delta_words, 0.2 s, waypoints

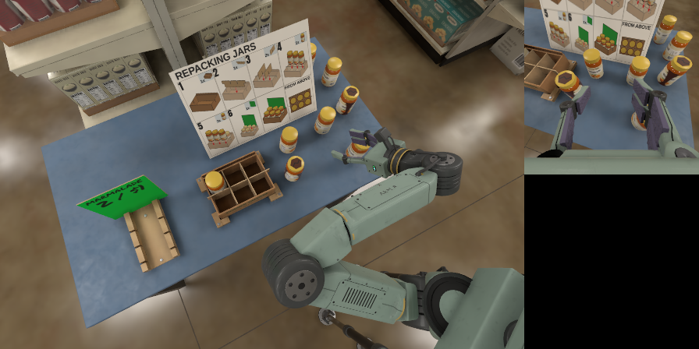R 235 660 315, -52 64 56, 73 1 68, 68. Base. Camera 823, 0 94 33, 100 0 0

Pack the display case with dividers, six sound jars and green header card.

R right 52 down 1 away 12 cw 5 B500500500
